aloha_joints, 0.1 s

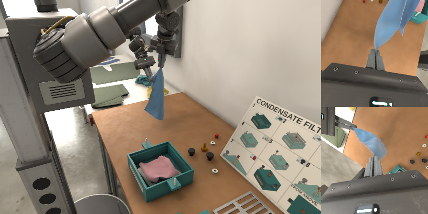R joints 119 10 -106 108 -52 20 -30, 459 18 1172, 0 30 -96, 71 -67 -20, 2. L joints 85 56 -95 121 -48 1 72, 476 193 1039, 15 -58 -80, -98 -18 -5, 2. Torso joints 833. Base. Camera 81 -813 1454, 36 80 -48, 91 -41 0
[1.491, 0.971, -1.659, 2.103, -0.829, 0.024, 1.258, 0.02, 2.082, 0.178, -1.853, 1.892, -0.915, 0.353, -0.530, 0.02, 0.833, 0.000, 0.000, 0.000]

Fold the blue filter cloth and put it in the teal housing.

[1.603, 0.927, -1.698, 2.126, -0.947, 0.040, 1.328, 0.00, 2.063, 0.231, -1.866, 1.943, -0.856, 0.304, -0.660, 0.06, 0.832, 0.000, 0.000, 0.000]
